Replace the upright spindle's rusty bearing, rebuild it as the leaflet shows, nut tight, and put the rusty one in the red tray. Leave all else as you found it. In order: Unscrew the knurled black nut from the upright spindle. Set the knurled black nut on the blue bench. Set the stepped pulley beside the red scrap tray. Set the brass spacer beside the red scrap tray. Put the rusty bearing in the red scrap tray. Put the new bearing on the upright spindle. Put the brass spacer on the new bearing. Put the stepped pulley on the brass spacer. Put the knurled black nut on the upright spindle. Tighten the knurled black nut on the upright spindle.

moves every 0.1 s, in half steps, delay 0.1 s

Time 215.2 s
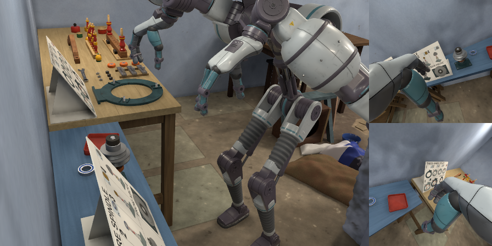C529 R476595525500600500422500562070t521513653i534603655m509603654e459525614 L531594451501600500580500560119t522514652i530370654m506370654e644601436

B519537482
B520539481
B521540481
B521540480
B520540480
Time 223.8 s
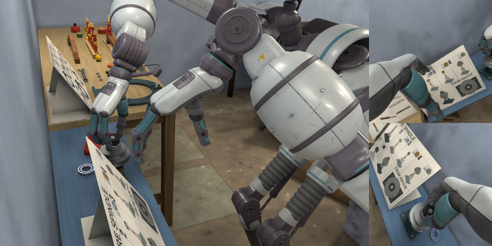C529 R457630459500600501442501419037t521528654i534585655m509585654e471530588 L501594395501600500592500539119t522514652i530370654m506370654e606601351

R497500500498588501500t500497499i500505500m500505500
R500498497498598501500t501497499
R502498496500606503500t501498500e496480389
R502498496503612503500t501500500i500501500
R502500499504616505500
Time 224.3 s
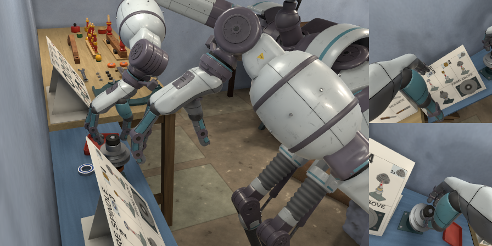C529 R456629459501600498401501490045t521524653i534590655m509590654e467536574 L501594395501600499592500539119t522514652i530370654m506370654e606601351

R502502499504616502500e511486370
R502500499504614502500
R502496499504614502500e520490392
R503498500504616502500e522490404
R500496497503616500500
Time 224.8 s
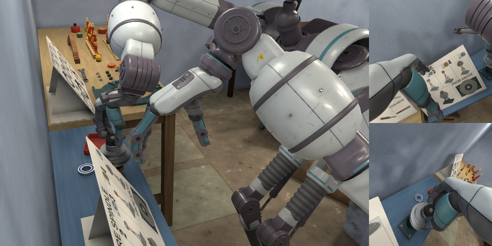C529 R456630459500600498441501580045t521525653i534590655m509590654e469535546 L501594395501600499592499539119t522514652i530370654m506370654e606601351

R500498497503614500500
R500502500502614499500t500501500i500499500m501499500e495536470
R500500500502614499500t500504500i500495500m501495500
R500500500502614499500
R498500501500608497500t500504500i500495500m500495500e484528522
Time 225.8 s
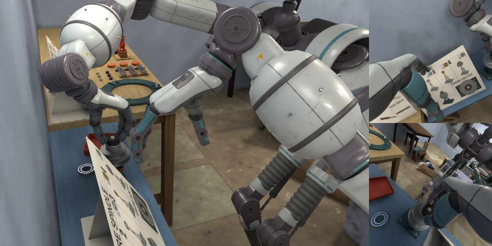C529 R456629460500600500579500561035t521531654i534588655m509584655e467544540 L501594396501600500592500539119t522514652i530370654m506370654e606601351

R500500500500400500500t502518495i499488498m500490497
R499500498501390502500t502521494i499487497m500488496e517468474
R499500498501386502500t501520495i499487497
R497500500501384502500i498487497m500488496
R496500501501384502500e507462529
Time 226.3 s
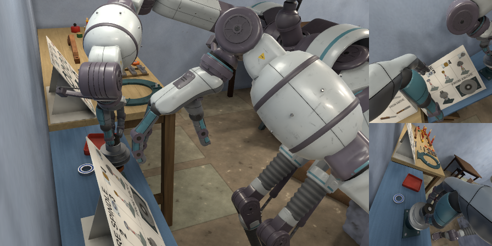C529 R457630460501600500499500600029t521534653i534586655m509582654e470539535 L501594396501600500592500539119t522514652i530370654m506370654e606601351

R494500500498386501500t502516496i498489498m500490497
R495500497498386501500t503513497i499492498m500492497e502462562
R493500498498386501500t504510498i499493499m500493498
R493502498498384501500t504507499i499495499m500495499e497476593
R493502495497384500500t504506499i499497499
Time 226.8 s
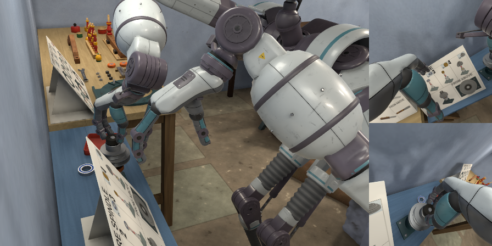C529 R457629460500600501413500550030t519532653i534584655m508582654e470530548 L501594396500600500592500539119t522514652i530370654m506370654e606601351

R495502494499384498500t504506499i500498499m501497499e494500620
R496504495499386498500t505505499i500499500m501498499e496510623
R496504495496390498500t505506499
R498502494496396498500t504511498i500499500m500497499e500528609
R499502496496408498500t503515497i500495499m500496499
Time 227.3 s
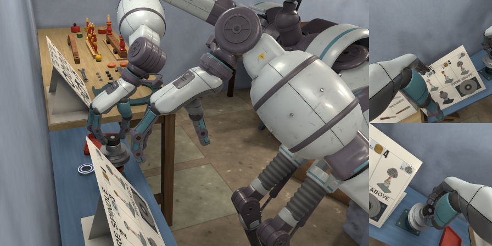C529 R456629460500600502412501453032t521529653i533583655m509581654e469530576 L501594396500600500592500539119t522514652i530370654m506370654e606601351

R499502496497420497500t503516497e509502556
R499504496497430497500e510492536
R499502496496454498500t502514497i499497499
Rt501513498m500497499
Rt501512498i499498499m500498499
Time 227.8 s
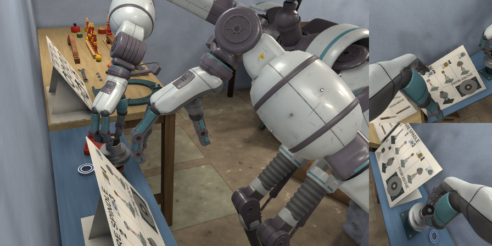C529 R456629460499600501452500412031t523530653i534582654m509580654e471531589 L501594396501600500592500539119t522514652i530370654m506370654e606601351

Rt500511498
Rt500509498i500498499
R499502496t500503499i500499500m500499500
R499500496499502498500t501500500i500500501m500500501e494518505
R502502496500528500500t501500500i500501500m500501500e483546505
R500502497500558500500t501500500e473570494
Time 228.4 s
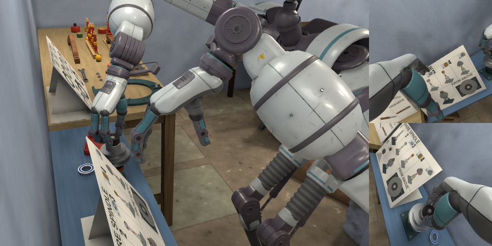C529 R456629460500600500450500413034t522527653i533582655m509581655e471533590 L501594396501600500592500539119t522514652i530370654m506370654e606601351

R500502497498578501500i500502500m500502500e473562473
R499500498498590501500t500499500i500504500m500503500
R502498499500598503500t500496500i500506500m500508500
R502498496503608503500i500505500m500508500e492480385
R503500497503614503500t499498499i500504500e500470370
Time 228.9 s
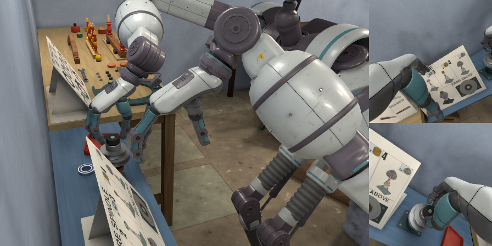C529 R456629460501600499404501472042t522524653i533587654m509587654e466543581 L501594396501600499592500539119t522514652i530370654m506370654e606601351

R503500497503616503500t499501499e507470366
R502500499504614502500t500502500
R502500499504614502500e519476379
R500500500504616502500e535452382
R502496499504616502500t500501500e529470400
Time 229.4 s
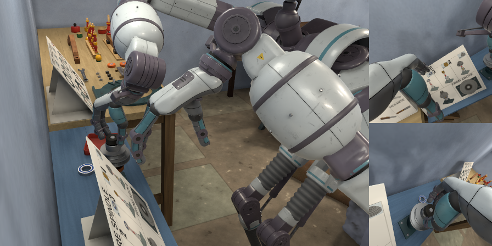C529 R456630459500600498426502568045t522525653i533590654m509591654e467538551 L501594396501600499592499539119t522514652i530370654m506370654e606601351

R503496497503616500500
R500498500503614500500e499534453
R498502501503614497500t500502500i500499500m500498500
R497500500502616499500t500505500i500496500m500495500e492532491
R499500498502614499500
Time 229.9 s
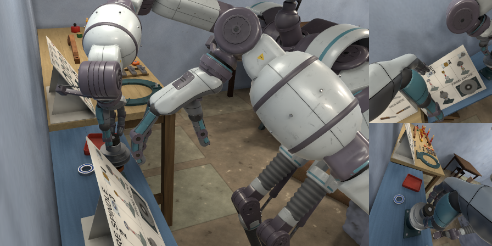C529 R456629459499600499521501598043t522526653i534590654m509590654e470539535 L501594395501600500592500539119t522514652i530370654m506370654e606601351

R500498500502606499500t499504500i500496500m500495500
R501502502500592497500t499504500i500501500m501500500
R500500500499556498500t500499500i500501500m501500500
R500500500499512498500t501511497i499495499m500494498e498500504
R500500500499462498500t503525493i499487498m499487496
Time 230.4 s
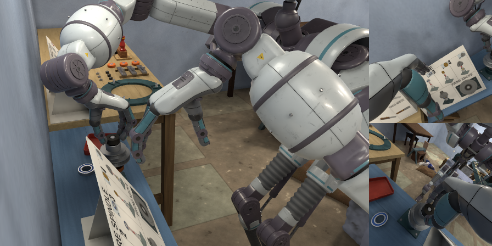C529 R456629459499600500581500558036t521531653i534588654m509586654e467545540 L501594396501600500592500539119t522514652i530370654m506370654e606601351

R500500500499422498500t503531490i498484496m499485494e510488469
R500500500500400500500t502524493i499489497m500489496
R500500500501390502500t502525493i499487497m500488496e516470478
R498500501501386502500t502527491i499486496m499487495
R497500503501386502500t503528491m499486495e511460512
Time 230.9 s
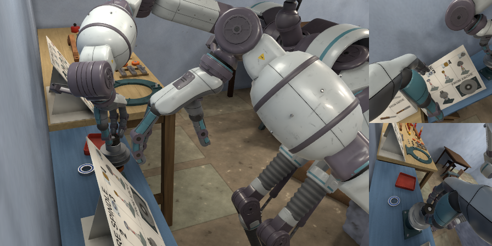C529 R457629459501600500517500599030t521534652i534585654m509583654e469541535 L501594395501600500592500539119t522514652i530370654m506370654e606601351

R496500501498386501500t502525492i498487497m500488495
R496500501498386501500t503523493i498489497m500489496
R494500500498386501500t503521494e501462565
R494502500498386501500t504520495i499490498m500490497
R493502498498386501500t504519495i500491498m500491497
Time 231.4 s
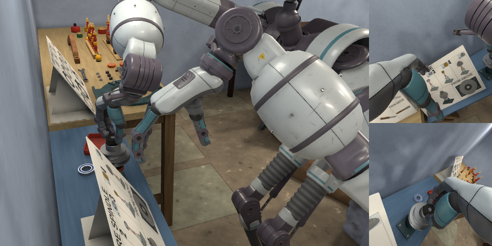C529 R457629460500600501423500564030t519534652i533585654m508583654e470532544 L501594396500600500592500539119t522514652i530370654m506370654e606601351

R492502499499386498500e494492609
R493502498499386498500t504519495i499492498
R495504497496388498500t504519495i499494498m500493497e498512625
R495504497496394498500t504518496i499494499
R495504497497398497500t503516496i500495499m500495498
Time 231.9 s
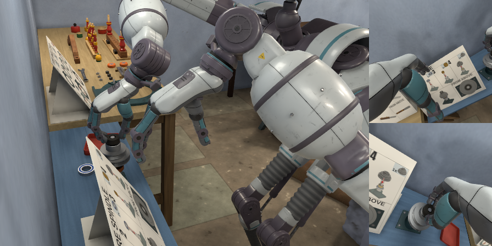C529 R457629460499600502405500468030t520532653i533584654m508582653e469530572 L501594396500600500592500539119t522514652i530370654m506370654e606601351

R496504495497410497500t501507499i500498500m500498500e503524585
R496504495496422495500t499500500i499500500m500501500e511500555
R498504494496440495500t499500500i500501500
R499504496497490497500t499500500i500501500m500502500e492532518
R499502498496544498500i500502500e477564504
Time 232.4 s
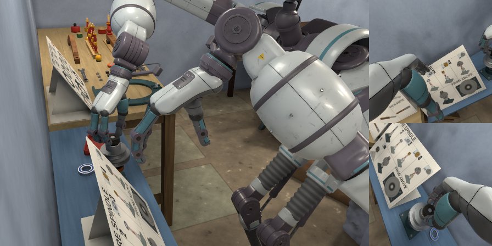C529 R457629460499600501447501415034t520529653i533584654m508583653e471532589 L501594395501600500592500539119t522514652i530370654m506370654e606601351

R497502500496578498500t500500499i500503500m500503500e475558477
R499502498497594500500t501497499i500504500m500504500
R502500496498602501500t502497499i500502500
R503500495501608502500i500499500
R502500496501614502500t501499500i501500500m500502500e500476370
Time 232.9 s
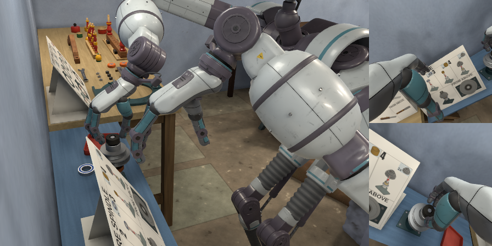C529 R456629460501600499404500473042t519526652i533588654m508587654e466541580 L501594396501600499592500539119t522514652i530370654m506370654e606601351

R502500499503618503500t501500501i501501501m500502501e509468365
R502498499504618502500i500502501m501502501
R503500497504616502500t501500501e518484378
R503502497503616500500i500501500e524478388
R500496497504616502500m500501500e522488406
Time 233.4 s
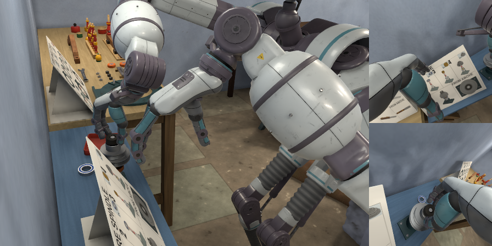C529 R456629460500600499428501569044t521525653i533589655m509590655e467537550 L501594396501600499592499539119t522514652i530370654m506370654e606601351

R502498499503616500500
R500500500502616499500e500530452
R500502500502618499500t500503500i500497500m500497500
R499500498502618499500t500506500i500495500m500495500
R502502499502614499500i500495500m500495500
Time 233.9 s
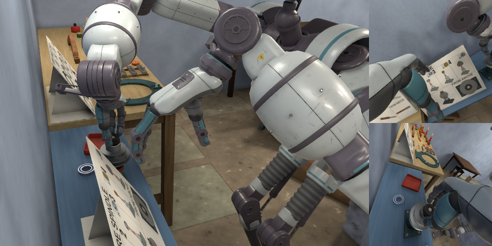C529 R456629459499600499523501597042t521527653i534589655m509589655e469539536 L501594395501600500592500539119t522514652i530370654m506370654e606601351

R500500500500606497500t500505500i500499500m500495500e487522527
R500500500500590497500t501504499i499496499m500498499
R500498500500554497500t502515496i499491498m500494497
R502500499499508498500t503525492i499487496m499489495
R502498499499458498500t503527492i499487497m499489496
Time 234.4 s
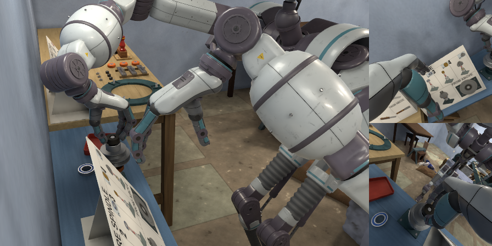C529 R456629460500600500581500559032t521532653i534585654m509584653e467545540 L501594396501600500592500539119t522514652i530370654m506370654e606601351

R502498499500420500500t502518495i499491498m500493498e512486468
R500498500500398500500t503520494i498489497m500492497
R501498502501390502500t503522494i498487497m500491497e514470482
R498500501501388502500t503523493m500490497
R498500501501386502500m500491497e509462516
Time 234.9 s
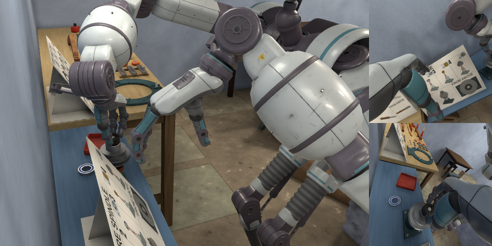C529 R457629459501600500515500599030t521534652i534585654m508583653e469542535 L501594395501600500592500539119t522514652i530370654m506370654e606601351

R496500501500386500500t504521494i498488497
R496500501498386501500t504520494m500492497e504460550
R494500502498388501500t505519495i498489497
R494500500498386501500t505519495i499490498e498472582
R493502498499386498500m500493498
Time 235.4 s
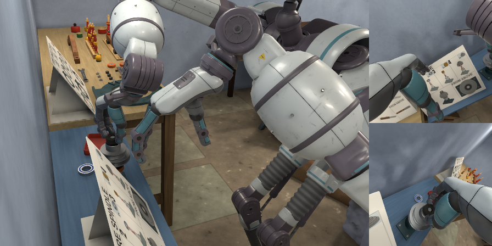C529 R457629460500600501422499563030t519533652i534584654m508583653e470533545 L501594396500600500592500539119t522514652i530370654m506370654e606601351

R493502498499386498500e496488613
R493502498496386498500
R493502498496388498500t506519495i498493498m500495498e497514627
R495502497497394497500t506518495
R496504495497400497500t506518496m501496499e502528605
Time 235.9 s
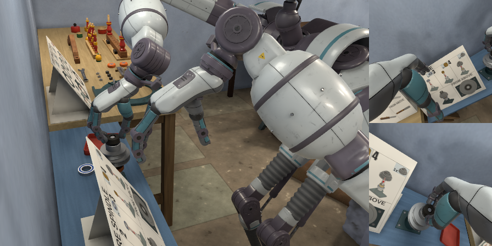C529 R457628460499600502406500466031t519532653i533583654m508582653e469531573 L501594396500600500592500539119t522514652i530370654m506370654e606601351

R496504495496412495500t505520495e506520583
R497504497496424495500t505524493i499491497m501494498e511500555
R498504494496436495500t505525493m500494498
R498504494497462497500i499490498
Rt504526493i499490498m500494498
